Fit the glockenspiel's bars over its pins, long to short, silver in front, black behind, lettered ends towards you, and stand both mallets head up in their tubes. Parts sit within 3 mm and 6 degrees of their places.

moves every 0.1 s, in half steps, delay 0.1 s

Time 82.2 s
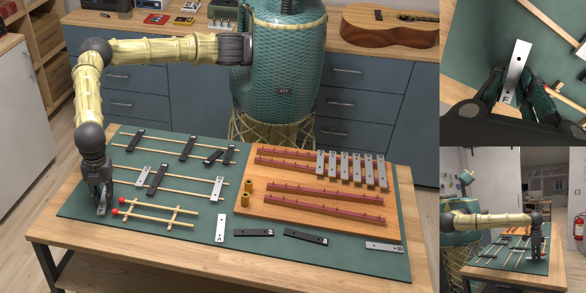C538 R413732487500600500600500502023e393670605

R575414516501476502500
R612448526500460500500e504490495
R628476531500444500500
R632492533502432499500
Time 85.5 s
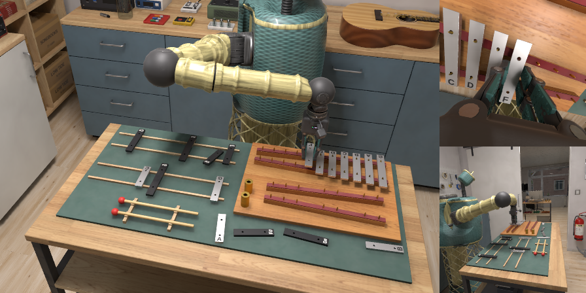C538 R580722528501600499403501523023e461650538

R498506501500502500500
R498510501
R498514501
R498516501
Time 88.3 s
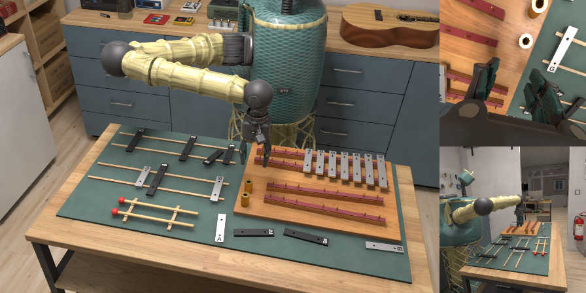C538 R528714510502600500402502521062e421657565

R400514463498500501503
R423514470
R447514480
R472510489500498503500
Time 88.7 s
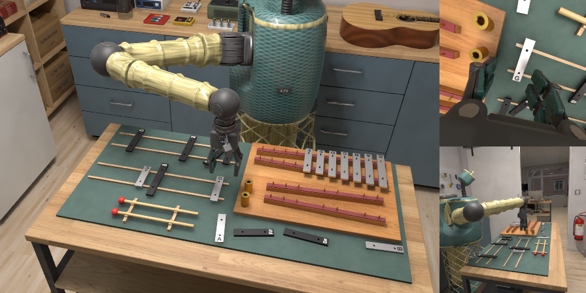C538 R506717502502600499402502521064e410662576

R489504496
hold
hold
hold
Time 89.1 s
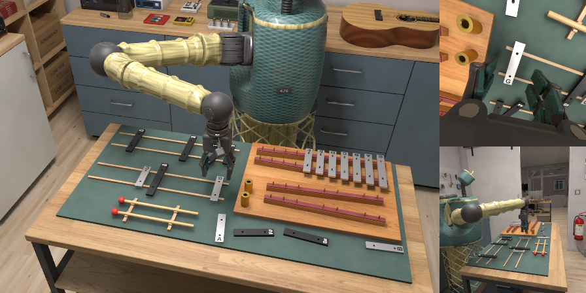C538 R502718501501600499402501520064e409663577

R503522500500500500475
R503546500500500500471
R500560500
R498564501
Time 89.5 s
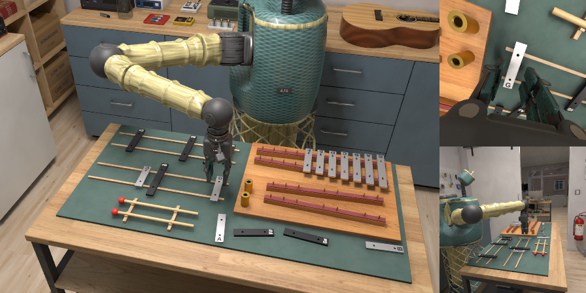C538 R502725501501600499402501520035e409664577

R501552502e498526497
R501534502
R500518500
R500506500
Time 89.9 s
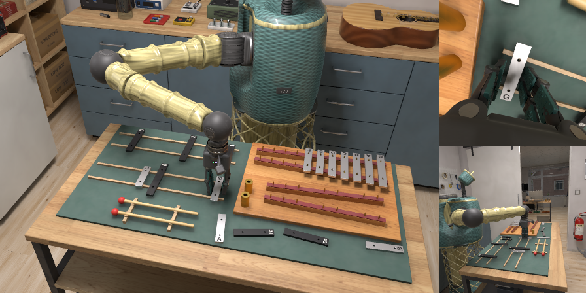C538 R502735501501600500402501520035e409669576

hold
hold
R502498499500500500479
hold
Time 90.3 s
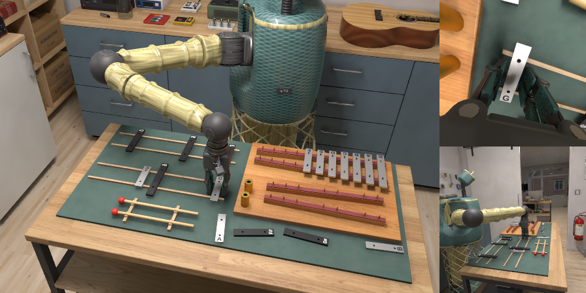C538 R502735501501600499402501520035e409669576

R501500502
R501500502
hold
hold
R500472500
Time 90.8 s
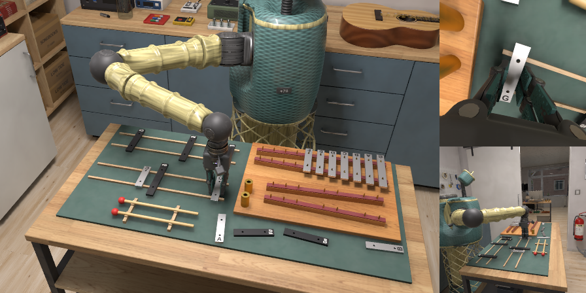C538 R502735501501600499402501520023e409669576

R504442502
R522414509
R546404518
R581424534e533462468
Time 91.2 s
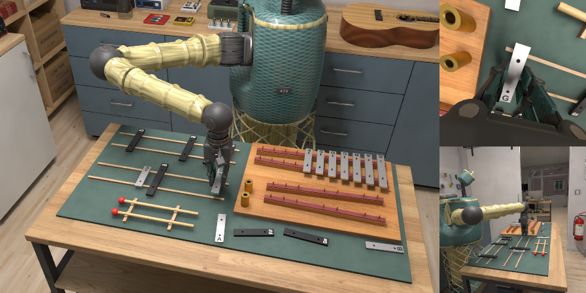C538 R504725502501600499402501520023e409665576

R609458548501502502500e546472451
R624484555
R628494554500502500500
R629496556
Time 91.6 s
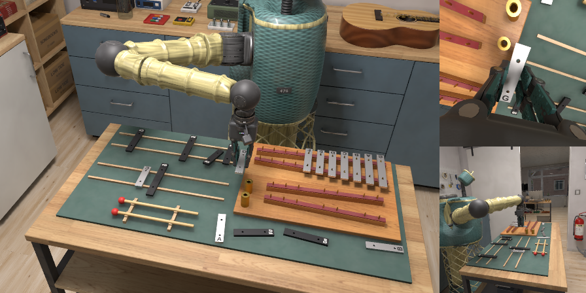C538 R525713511500600499402500521023e419657567

R630496557500502497500e581474434
R629496556e589472436
R625500554502502499500e595474436
R608516547e588486444
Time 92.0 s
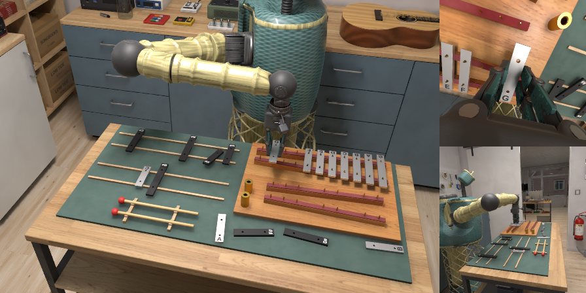C538 R552712523500600499402500522023e436650553

R582536536e568504454
R543544518
R515542506
R502526503
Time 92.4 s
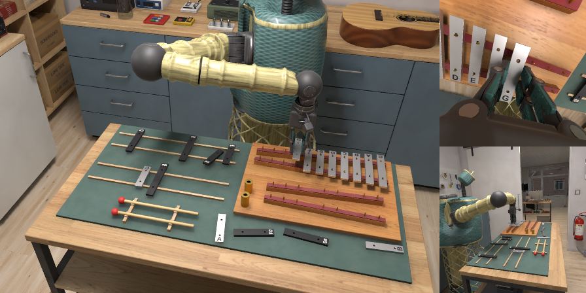C538 R570718530500600499403500523023e451649543

hold
R500500500
hold
hold
hold
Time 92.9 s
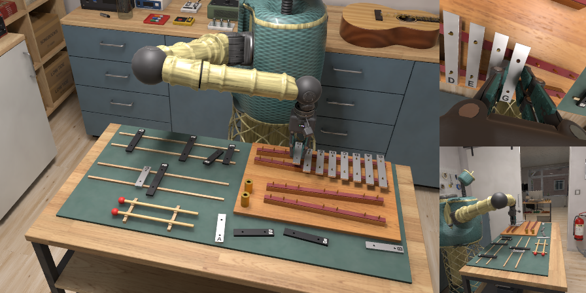C538 R570722530501600500403501523023e451650543

R497504500500502500500
R496510498
R497512500
R500514500
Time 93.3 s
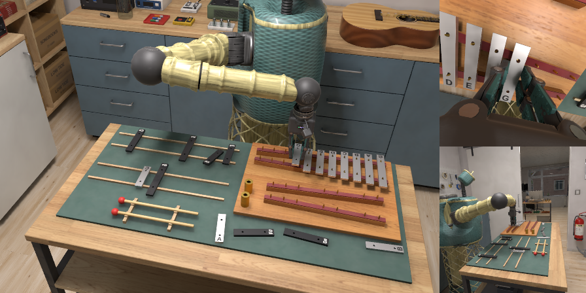C538 R570723530501600500403501524023e451651543

R500516500
R500518500
R500514500
R500510500
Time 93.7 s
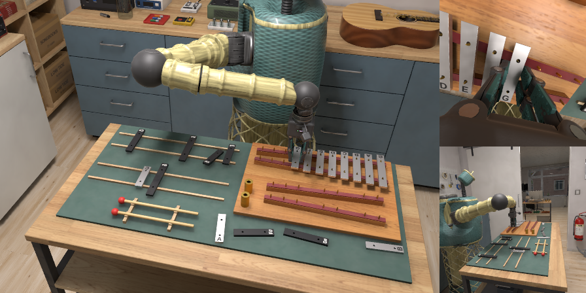C538 R570727530501600500403501523023e451653542

R500506500
hold
R503504500
hold
R500504500498500501510
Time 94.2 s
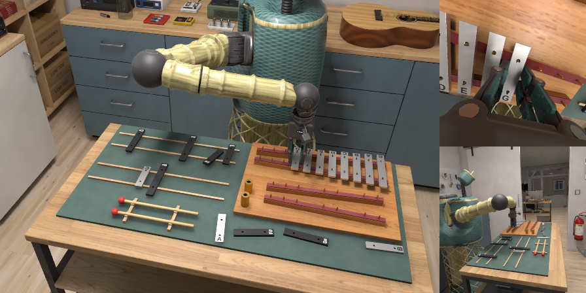C538 R570727530501600500403501524023e451653542

R500504500498500501504
hold
R500500500500500500500
R500496500
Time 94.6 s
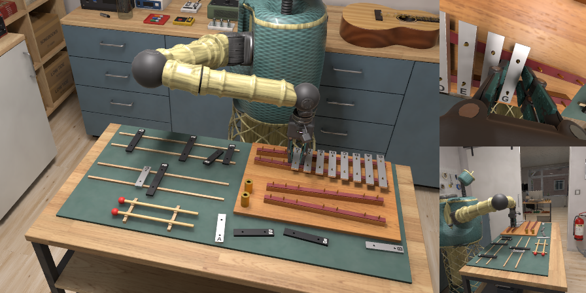C538 R570728530500600499403501524027e451653542

R502478499
R496456495500500500504
R475442474
R450440447500498500509e457494530
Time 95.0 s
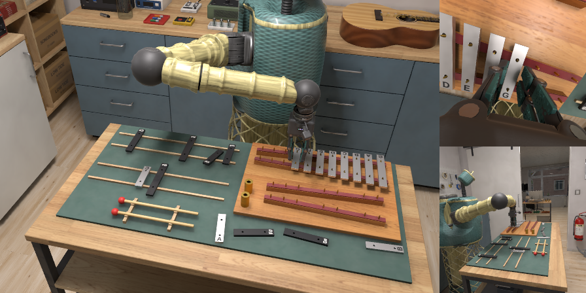C538 R569723530500600499403501524029e451650543

R428462424502496499500
R414486409500494500506
R411498404500492500500
R411500404500492500505
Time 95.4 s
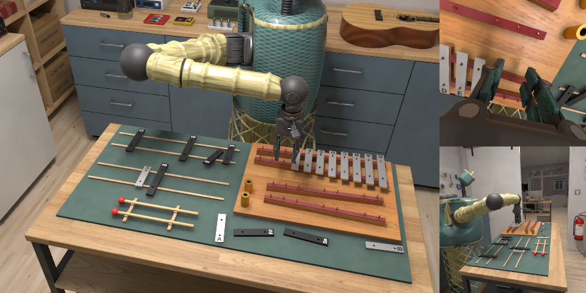C538 R555715515501600500402501521044e440651550

R410502403498494501500
R408502404498494501506
R409500406498494501500e475522514
R412502406498494501505
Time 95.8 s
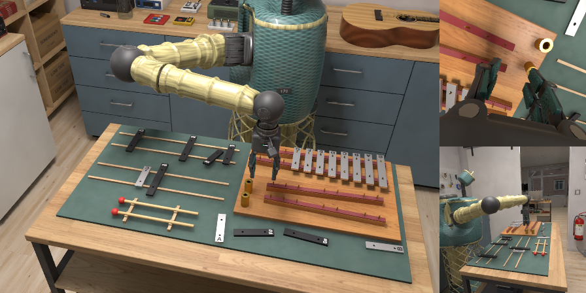C538 R535715494501600500401501516056e431656555

R411506404498492501500
R415510406498494501500
R422514416498496501503
R437518432
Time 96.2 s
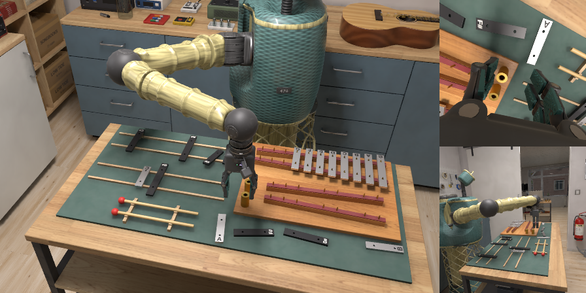C538 R516715473502600500401502511061e429660556

R456518451497498502500
R473514468
R488506484
hold
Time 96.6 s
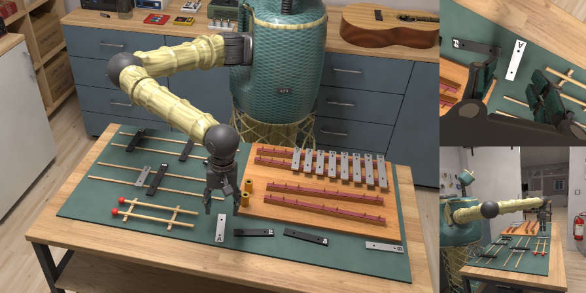C538 R505719462501600500400501509064e429662555

hold
R503500500
R502504499500500500477
R502524499
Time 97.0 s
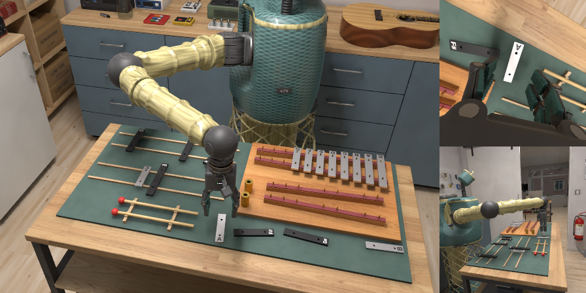C538 R504719461501600499400501509064e429662555

R502546499500500500475
R502566499e498534494
R502570499
R500558500
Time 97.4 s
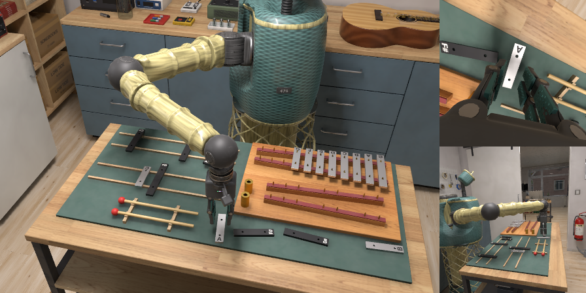C538 R505728461501600499400501509033e429666554

R501538502
R501518502
R501506502
hold
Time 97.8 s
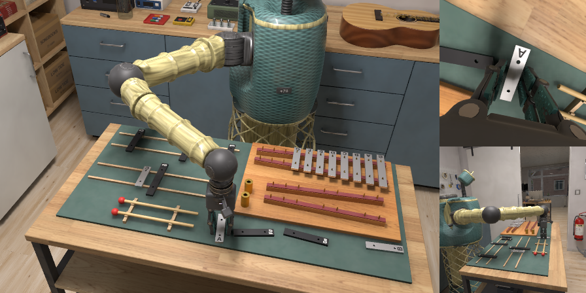C538 R505737461501600499400501509034e429670554

hold
R500500500500500500481
hold
R503500500
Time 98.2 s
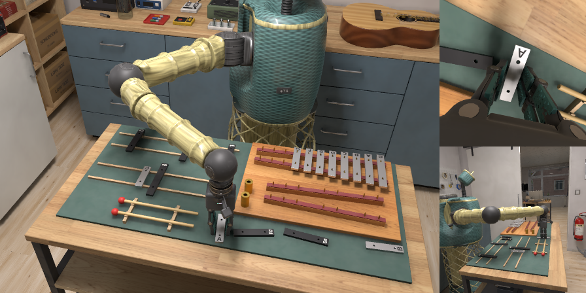C538 R504738461501600499400501509024e429670554

R503500500
hold
hold
R500476500
R503446500
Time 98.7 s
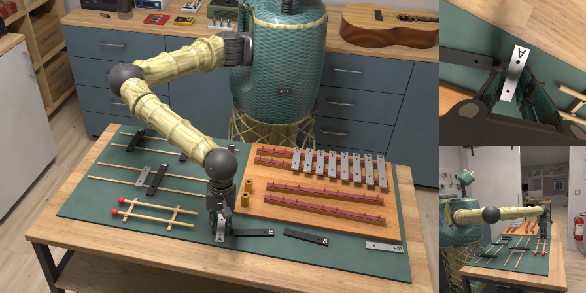C538 R505738461501600499400501509023e429670554

R508414507500508500500
R515402516500522500500
R522422533501544502500e497464512
R534452549501562502500e496474511
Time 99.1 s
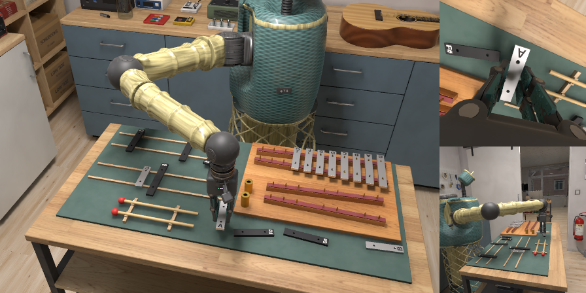C538 R506722462501600499401501517023e429663555

R542474553500572500500e496476511
R542484553500574500500e499482506
R541492552500574500500
R541498552502576499500
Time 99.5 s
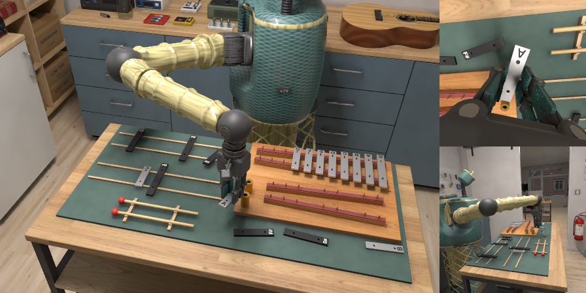C538 R514714473500600498422501563023e428657558

R541498552502576499500
R544496552501574502500
R545496554501576502500
R542496553500576500500
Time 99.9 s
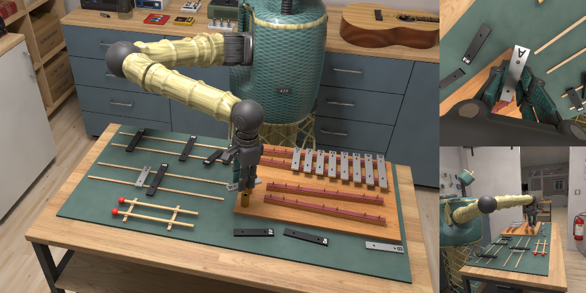C538 R523714485499600499468501595023e429653559

R540498553500576500500e506484501
R540496553500576500500
R542498553500576500500
R542496553500574500500
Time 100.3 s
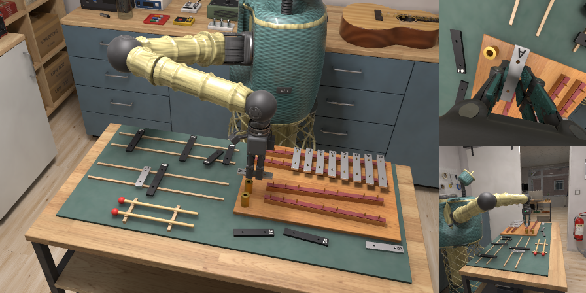C538 R532713496499600499525501597023e430648559

R542496553500576500500
R540498550500576500500e516476498
R541498552502576499500
R540498553502576499500
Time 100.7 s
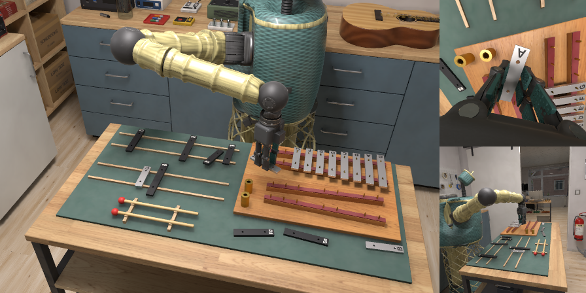C538 R541713508499600499573502568023e434641559

R540496553500576500500
R544496555500576500500e526466498
R545496556500574500500e530464497
R547500560500570500500e536462495
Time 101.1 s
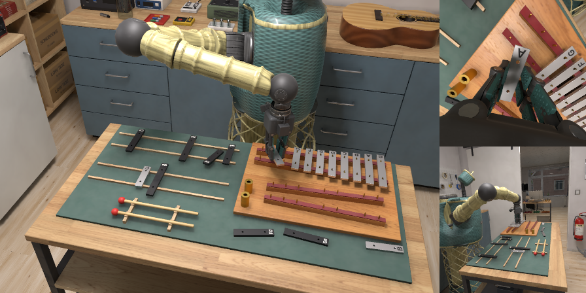C538 R550713519499600500598501518023e439634558

R546518558500554500500e536474488
R538538551500532500500
R522544529502514499500
R508538511
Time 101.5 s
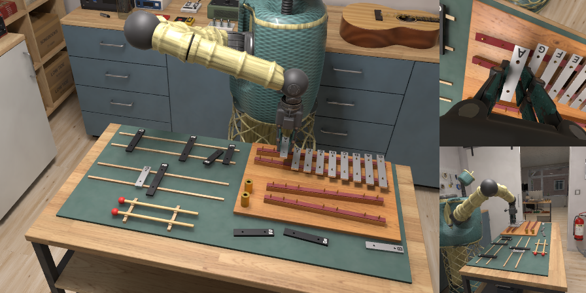C538 R560717531499600500598501478023e447628556

R501522502
hold
hold
hold
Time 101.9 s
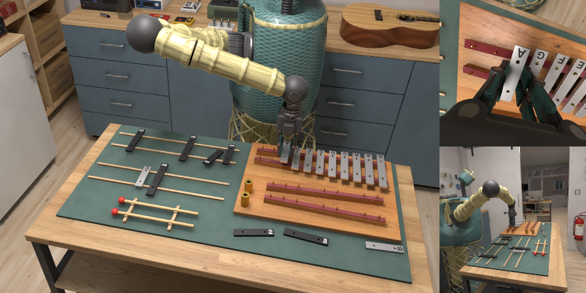C538 R560722533500600501597500477023e448630554

hold
hold
R501502502498500501500
R500504503497500502500
R500510503
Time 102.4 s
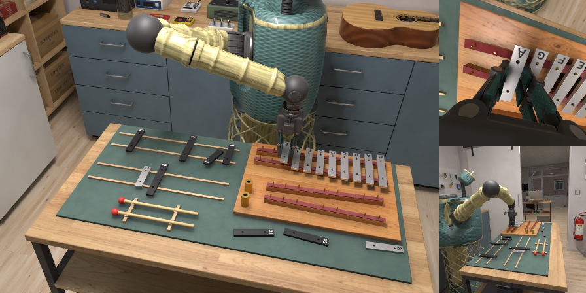C538 R560722533499600500597501477023e448630554

R500514503
R500518500
R500518500
R500514500
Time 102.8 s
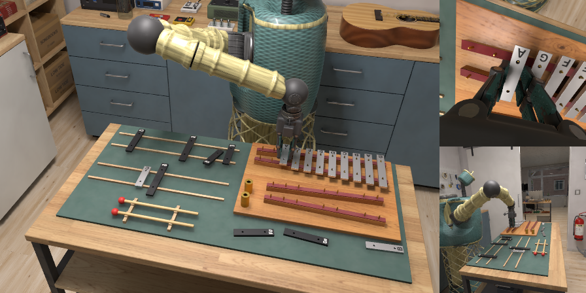C538 R560726533499600500597501477023e449630553

R503508500
R503504500
hold
hold
